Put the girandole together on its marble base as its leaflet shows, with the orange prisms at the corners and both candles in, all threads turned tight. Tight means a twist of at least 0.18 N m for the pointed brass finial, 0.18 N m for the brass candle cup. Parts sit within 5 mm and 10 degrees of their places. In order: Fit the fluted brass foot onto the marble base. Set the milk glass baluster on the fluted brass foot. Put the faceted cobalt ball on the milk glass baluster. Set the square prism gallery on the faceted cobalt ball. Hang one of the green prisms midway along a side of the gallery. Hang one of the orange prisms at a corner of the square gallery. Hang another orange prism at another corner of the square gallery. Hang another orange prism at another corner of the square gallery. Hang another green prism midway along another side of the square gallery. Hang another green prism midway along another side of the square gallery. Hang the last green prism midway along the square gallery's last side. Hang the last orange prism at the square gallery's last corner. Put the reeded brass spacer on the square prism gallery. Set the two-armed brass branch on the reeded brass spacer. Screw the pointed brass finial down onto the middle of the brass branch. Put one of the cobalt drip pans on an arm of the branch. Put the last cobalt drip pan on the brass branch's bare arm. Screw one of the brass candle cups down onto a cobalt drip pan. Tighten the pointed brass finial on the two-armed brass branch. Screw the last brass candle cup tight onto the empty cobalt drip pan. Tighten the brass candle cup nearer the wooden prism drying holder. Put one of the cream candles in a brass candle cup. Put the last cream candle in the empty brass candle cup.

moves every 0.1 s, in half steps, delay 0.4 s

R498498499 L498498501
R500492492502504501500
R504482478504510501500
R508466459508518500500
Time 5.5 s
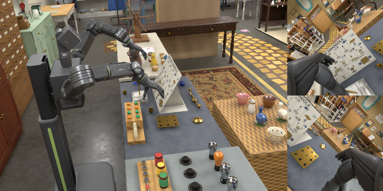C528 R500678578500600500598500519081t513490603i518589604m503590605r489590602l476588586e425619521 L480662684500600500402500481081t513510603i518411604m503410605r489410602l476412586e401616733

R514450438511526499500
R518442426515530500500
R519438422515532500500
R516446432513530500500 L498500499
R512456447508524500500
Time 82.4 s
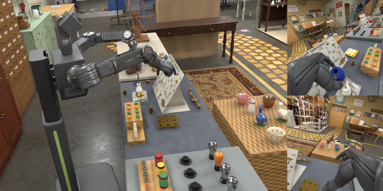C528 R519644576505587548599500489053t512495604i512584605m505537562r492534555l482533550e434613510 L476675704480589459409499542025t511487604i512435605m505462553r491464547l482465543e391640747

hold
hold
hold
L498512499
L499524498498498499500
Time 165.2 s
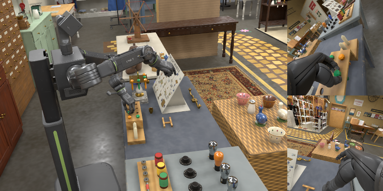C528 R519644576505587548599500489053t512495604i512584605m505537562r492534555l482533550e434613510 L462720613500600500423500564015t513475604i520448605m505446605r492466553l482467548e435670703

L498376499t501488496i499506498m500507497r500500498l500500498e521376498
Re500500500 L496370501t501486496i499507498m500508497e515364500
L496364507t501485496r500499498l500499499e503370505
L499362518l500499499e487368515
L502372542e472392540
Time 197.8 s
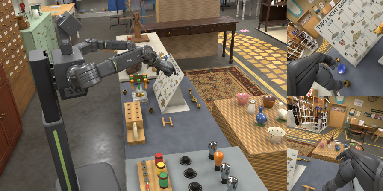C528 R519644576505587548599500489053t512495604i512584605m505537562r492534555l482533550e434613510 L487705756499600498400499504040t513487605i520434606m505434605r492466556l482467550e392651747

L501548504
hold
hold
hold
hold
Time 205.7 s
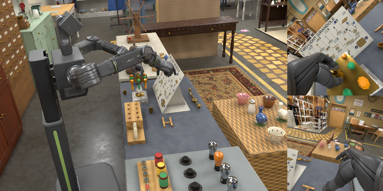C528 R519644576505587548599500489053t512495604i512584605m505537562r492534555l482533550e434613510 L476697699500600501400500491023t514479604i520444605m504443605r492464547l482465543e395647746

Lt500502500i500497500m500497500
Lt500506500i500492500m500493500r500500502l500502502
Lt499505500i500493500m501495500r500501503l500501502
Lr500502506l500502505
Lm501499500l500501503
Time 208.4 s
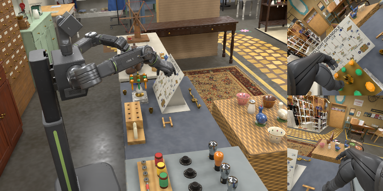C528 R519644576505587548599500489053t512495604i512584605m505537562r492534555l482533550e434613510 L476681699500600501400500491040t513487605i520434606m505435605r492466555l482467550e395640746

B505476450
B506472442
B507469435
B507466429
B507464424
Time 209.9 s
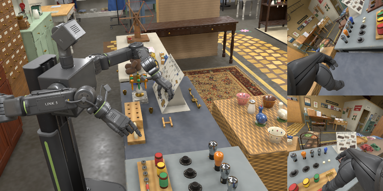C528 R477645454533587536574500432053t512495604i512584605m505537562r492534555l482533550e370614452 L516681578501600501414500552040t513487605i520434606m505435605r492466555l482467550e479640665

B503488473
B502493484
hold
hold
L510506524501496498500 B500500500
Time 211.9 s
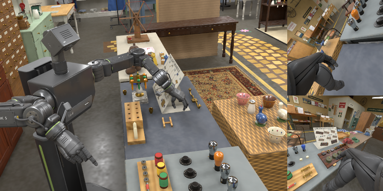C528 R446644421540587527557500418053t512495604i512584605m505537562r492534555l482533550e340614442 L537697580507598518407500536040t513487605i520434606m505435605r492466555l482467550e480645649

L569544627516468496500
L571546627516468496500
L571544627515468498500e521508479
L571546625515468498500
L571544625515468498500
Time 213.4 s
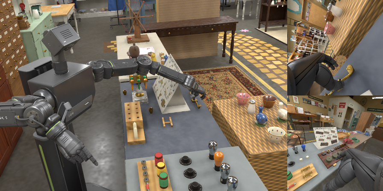C528 R446644421540587527557500418053t512495604i512584605m505537562r492534555l482533550e340613442 L574724649489589543403499476040t513487605i520434606m505435605r492466555l482467550e487655638

hold
hold
hold
L499498498
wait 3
L501510490
L504522480
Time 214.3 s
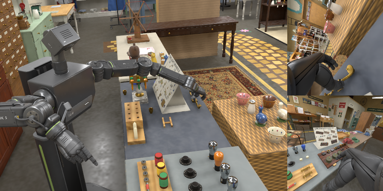C528 R446644421540587527557500418053t512495604i512584605m505537562r492534555l482533550e340613442 L575725650489589544403500475040t513487605i520434606m505435605r492466555l482467550e488656636

L505536476
L504542478
L502542486
L500536494
L497524497
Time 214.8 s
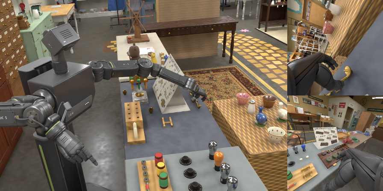C528 R446644421540587527557500418053t512495604i512584605m505537562r492534555l482533550e340613442 L575727648489589544403500475040t513487605i520434606m505435605r492466555l482467550e489657635

hold
hold
L498500501
hold
hold
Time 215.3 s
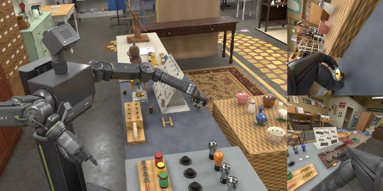C528 R446644421540587527557500418053t512495604i512584605m505537562r492534555l482533550e340613442 L576734646489589544403500475040t513487605i520434606m505435605r492466555l482467550e490662629

Lt500497500i500504500m500503500
Lt500495500i500506500m500505500
Lt500495500i500506500m500505500
Lt500495500i500507500m500505500
Lt500495500i500507500m500505500
Lt500495500i500507500m500505500
Lt500495500i500507500m500505500
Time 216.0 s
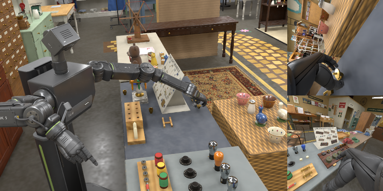C528 R446644421540587527557500418053t512495604i512584605m505537562r492534555l482533550e340613442 L576735646489589544403500475035t513485605i520437606m505437605r492466555l482467550e490663628

Lt500499500i500502500m500505500
Lt500496499i499503499m500502499
Lt501489497i499505498m500503498r500500499l500500499
Lt501483495i499508497m500505497r500500497l500500498
Lm500506497l501500498
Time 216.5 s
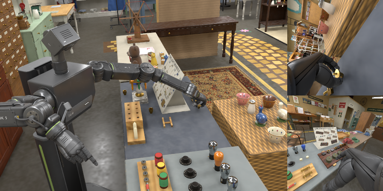C528 R446644421540587527557500418053t512495604i512584605m505537562r492534555l482533550e340613442 L576735646489589544403500475022t513479605i520446606m505444605r492466555l482467550e490663628

L499498498t501484495i498508497m499508497l501500498
L497496480t502485496r500500498l501500498e504492493
L497494460r500500498
L497494434r500500498l500500498
L495496417
L494498407i499507498r500500498l500500498
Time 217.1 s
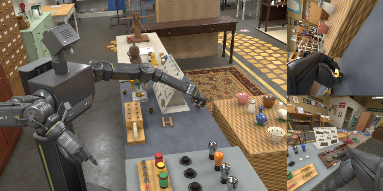C528 R446644421540587527557500418053t512495604i512584605m505537562r492534555l482533550e340613442 L576735646489589544403500475018t512477604i521448605m505444605r492466553l482467548e490663628

L494496402
L494496402
L494496402r500499498l500499499
L494498402
L494498402e515502444
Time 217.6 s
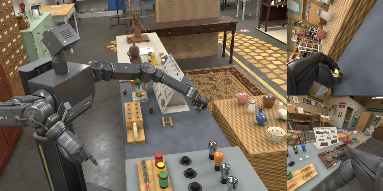C528 R446644421540587527557500418053t512495604i512584605m505537562r492534555l482533550e340613442 L576735634489589544403500475018t512477604i520449605m504445605r492467550l482467545e492661625

L494498400e512502439
L494498400r499499499l500499499e512502433
L494496400
L494498402
L494498402
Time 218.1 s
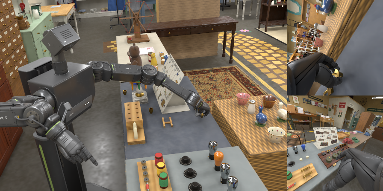C528 R446644421540588527557500418053t512495604i512584605m505537562r492534555l482533550e340614442 L575735614489589544403500475018t512477604i520449605m504445605r492466548l482466544e495662617

L493498404
L493498417
L493498431
L495498455
hold
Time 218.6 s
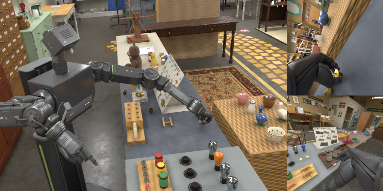C528 R446644421540587527557500418053t512495604i512584605m505537562r492534555l482533550e340613442 L575735595489589544403500475018t512477604i520449605m504445605r491465547l482465543e497663604

hold
hold
hold
hold
hold
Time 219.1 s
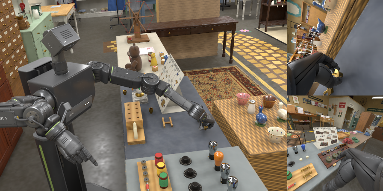C528 R446644421540587527557500418053t512495604i512584605m505537562r492534555l482533550e340614442 L574735582489589544403500475018t512477604i520449605m504445605r491465547l482465543e496665593

L497496503
hold
L499496504
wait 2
L497498503
hold
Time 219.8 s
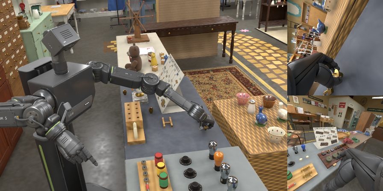C528 R446644421540587527557500418053t512495604i512584605m505537562r492534555l482533550e340614442 L574734581489589544403500475018t512477604i520449605m504445605r491465547l482465543e496665593

hold
Lt501492498i499504499m500504499
Lt499500500i500501500m500501500
Lt500501500i500499500m500499500
Lt500501500i500498500m500498500
Lt500501500i500497500m500497500
Lt500502500i500497500m500497500
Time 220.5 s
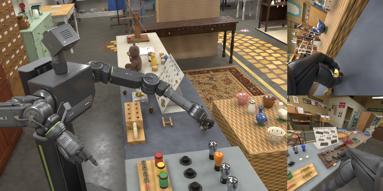C528 R446644421540587527557500418053t512495604i512584605m505537562r492534555l482533550e340614442 L574734582489589544403500475018t513477604i520448605m504444605r491465547l482465543e496665593

Lt500508500i500489500m500492500r500501503l500501502
Lt500513500i500483499m500488500l501502503
Lt500510500i499486499m501491500r500501506l501502505
Lt500505500i499494500l500500503
Ll500500503
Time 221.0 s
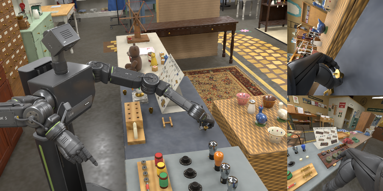C528 R446644421540587527557500418053t512495604i512584605m505537562r492534555l482533550e340614442 L574734582489589544403500475026t512480605i521444606m504441605r491465547l482465543e496665593

Li500501500r500500502
L498488501i500501500r500500502l501501502
L498472501l500500501
L498450501r500500501l500500501
L498432501
L497426503
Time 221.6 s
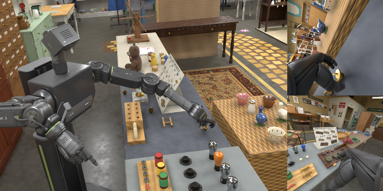C528 R446644421540587527557500418053t512495604i512584605m505537562r492534555l482533550e340614442 L574734582489589544403500475048t512491605i520429606m505431605r491466553l482467548e496665593

L497434503
L498452501
hold
hold
hold
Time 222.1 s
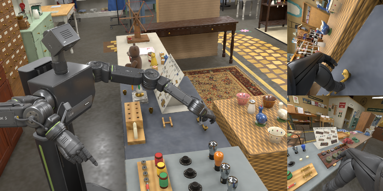C528 R446644421540587527557500418053t512495604i512584605m505537562r492534555l482533550e340614442 L574725582489589544403501475048t512491605i520430605m505431605r491466555l482467550e498660599

hold
hold
B496503504
B487510516
B476517528
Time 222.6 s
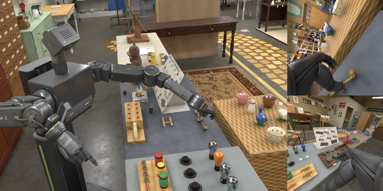C528 R446644421540587527557500418053t512495604i512584605m505537562r492534555l482533550e340614442 L574719582489589544403500475048t512491605i520430605m505431605r491466555l482467550e498657601

B472519532
B478516526
hold
hold
hold
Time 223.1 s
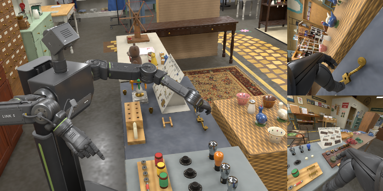C528 R450645432538587530561500421053t512495604i512584605m505537562r492534555l482533550e342614447 L569720600486589544405500469048t512491605i520430605m505431605r491466555l482467550e494656613

hold
L495496509498500499500
hold
hold
hold
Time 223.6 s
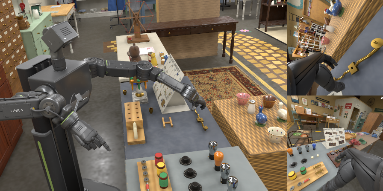C528 R453646438537587532564501423053t512495604i512584605m505537562r492534555l482533550e345614451 L566720610485589544406500467048t512491605i520430605m505431605r491466555l482467550e488657623

hold
hold
hold
hold
hold
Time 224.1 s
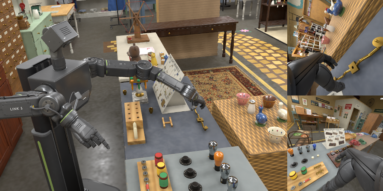C528 R452644439537587531564500423053t512495604i512584605m505537562r492534555l482533550e345613451 L566719611485589543406500466048t512491605i520430605m505431605r491466555l482467550e488657623

L499500502498500499500
L501504502490506497500
L507510506479512494500
L513520512462520489500
L516526515448526487500
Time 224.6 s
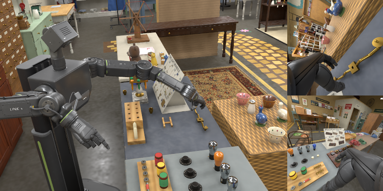C528 R452644439537587531564500423053t512495604i512584605m505537562r492534555l482533550e345614451 L566719611485589543406500466048t512491605i520430605m505431605r491466555l482467550e488656623

L520530516441530489500
L522530517441530489500
L517534513455522491500
L510536509471514493500
L505528506
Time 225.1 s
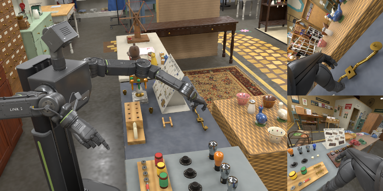C528 R452644439537587531564500423053t512495604i512584605m505537562r492534555l482533550e345614451 L568723612494597525403499477048t512491605i520430605m505431605r491466555l482467550e486657632

L501516502492504498500
hold
hold
L498500501
hold
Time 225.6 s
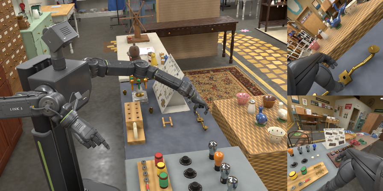C528 R452644439537587531564500423053t512495604i512584605m505537562r492534555l482533550e345614451 L571730613499600501401499490048t512491605i520430605m505431605r491466555l482467550e483661640

L498502501
L495520503
L495538503
L495552503
L496552501
L496536501
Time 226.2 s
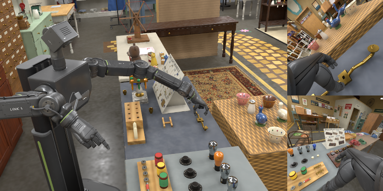C528 R452644439537587531564500423053t512495604i512584605m505537562r492534555l482533550e345614451 L571731613500600500400500490048t512491605i520430605m505431605r491466555l482467550e483662640

L496520501
hold
hold
hold
hold
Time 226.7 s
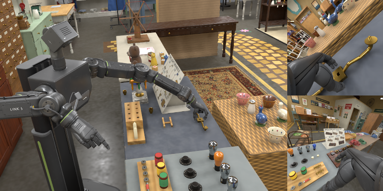C528 R452644439537587531564500423053t512495604i512584605m505537562r492534555l482533550e345614451 L571739613499600500400499490048t512491605i520430605m505431605r491466555l482467550e483666637

Lt500496500i500505500m500505500
hold
Lt500496500i500505500m500505500
Lt500496500i500505500m500505500
Lt500496500i500505500m500505500
Lt500496500i500501500m500500499
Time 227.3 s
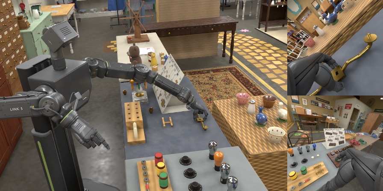C528 R452644439537587531564500423053t512495604i512584605m505537562r492534555l482533550e345614451 L571740613500600500400500490044t512489605i520433605m505433605r491466555l482467550e483667637

Lt500495500i500499500m500498500
Lt500494499i500504499m500504499
Lt501483496i499510498m500510498r500500498l501500498
Lt503473491i498516496m499515495
L498488499t503470489i498516496m499515495r500500497
L498468501t503469489i498517496m499516495l500500498
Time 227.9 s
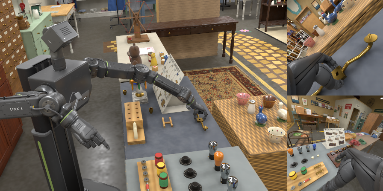C528 R452644439537587531564500423053t512495604i512584605m505537562r492534555l482533550e345614451 L571740613500600500400500490035t512484605i520437606m505436605r491466555l482467550e483667637

L498452501t503470489r500500498e503472518
L498444501r500500498l500500498e503468520
L498450499i499517495r500500498l501499498
L498468501500502500500
L498482499m500516494r500499498l500499498
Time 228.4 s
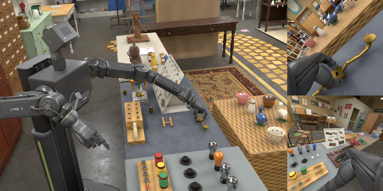C528 R453644439537587531564500423053t512495604i512584605m505537562r492534555l482533550e345614451 L571738613500600500400500490030t513482605i519439605m505439605r491466552l482467547e483666637

hold
hold
Lr500499498l500499499
hold
R496496501 L498494501
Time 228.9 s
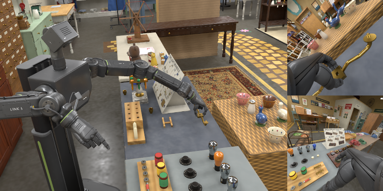C528 R452644439537587531564500423053t512495604i512584605m505537562r492534555l482533550e345614451 L571732613500600500400500491030t513482605i520440605m505439605r492466549l482466545e483662641

R496488501e502486499 L498484501e501488496
R496474501e502472499 L498472501e501474496
R498458501e504456499 L496456499e501458496
R496444501e504446501 L496442499e501448498
R496432501e506438502 L496428499e501440502
R496432501e504438501 L498430501e500440500
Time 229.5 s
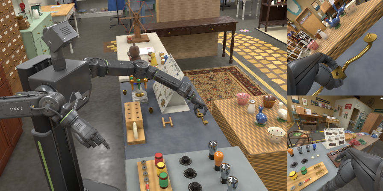C528 R452644439537587531564500423053t512495604i512584605m505537562r492534555l482533550e345613451 L571731613500600500400500491030t513482605i520440605m506439605r492465547l482465543e483661641

R498434501e504436501 L498430501e500440500
R498438501e504438501 L498436501e501442498
R498444501e504442499 L498440499e501444496
R496444501e502444499 L496442499e501446496
R496444501e502442499 L496440499e501444496
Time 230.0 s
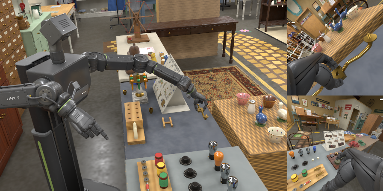C528 R452633439537587531564500423053t512495604i512584605m505537562r492534555l482533550e345603452 L571720613500600500400500491030t513482605i520440605m506439605r492465547l482465543e483651642

R496442501e502440499 L496440501e501444496
R496440501e504438499 L498436501e501440496
R496440501e504438501 L498436501e501440496
R496444501e504440499 L498440501e501444496
R496442499e504440499 L498440501e501444496
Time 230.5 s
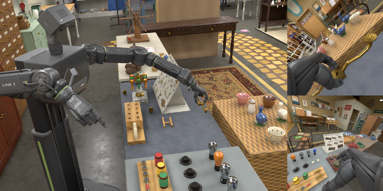C528 R452622439537587531564500423053t512495604i512584605m505537562r492534555l482533550e345592452 L571709613500600500400500491030t513482605i520440605m506439605r492465547l482465543e483640642

R498442501e504440499 L498440501e501444496
R496446501e504442499 L496442499e502446494
R496456501e502448499 L496454499e503450490
R496472501e501464498 L496468499
hold
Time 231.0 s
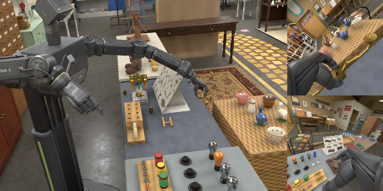C528 R452610439537587531564500423053t512495604i512584605m505537562r492534555l482533550e345580452 L571697613500600500400500491030t513482605i520440605m506439605r492465547l482465543e483628642

hold
L498494501
hold
hold
L495472503
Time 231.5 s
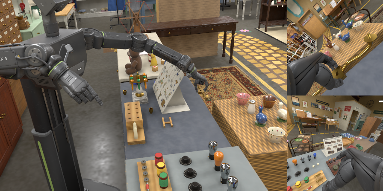C528 R452603439537587531564500423053t512495604i512584605m505537562r492534555l482533550e345572451 L571690613500600500400500491030t513482605i520440605m506439605r492465547l482465543e483620641

L490448505
L478418517
L461400532
L438398555
L418408574498498499500
L401432587
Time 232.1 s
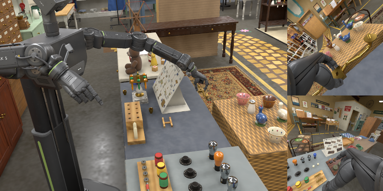C528 R453602439537587531564500423053t512495604i512584605m505537562r492534555l482533550e345572451 L571687614500600500400500491030t513482605i520440605m506439605r492465547l482465543e482618643

L392452595
L387472598
L387484600
L384492601
L384494601
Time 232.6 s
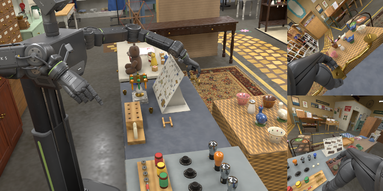C528 R452602439537587531564500423053t512495604i512584605m505537562r492534555l482533550e345572451 L561671622501600500400501491030t513482605i520440605m506439605r492465547l482465543e473609662

R496498499 L382496601
L382496601e375468557
L382498601e369472547
L384498601
L384498601
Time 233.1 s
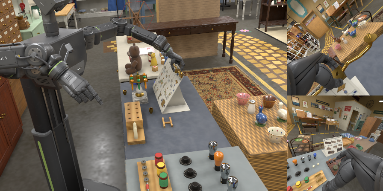C528 R452602440537587531564500423053t512495604i512584605m505537562r492534555l482533550e345572451 L538667644501600500400501490030t513482605i520440605m506439605r492465547l482465543e451604680

L384498601
L384496601
L384496601e384456497
L384496603e393456489
L384498601500502500500
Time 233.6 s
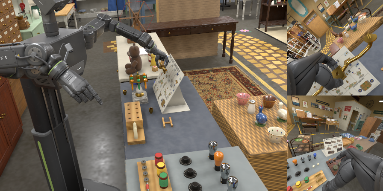C528 R452602440537587531564500423053t512495604i512584605m505537562r492534555l482533550e345571451 L517667662501600500400501490030t513482605i520440605m506439605r492465547l482465543e426598689

L387510600
L392524595t502470489m499516493r500499499l500500499
L412552580
L434574560
L462578537e502536507
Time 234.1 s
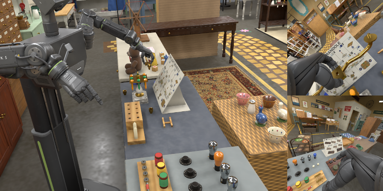C528 R452602440537587531564500423053t512495604i512584605m505537562r492534555l482533550e346571451 L493667683500600499400500491030t513482605i520440605m506439605r492465547l482465543e403589689

L480566519e514532508
L491542508e513520506
Le510508503
Le504502501
hold
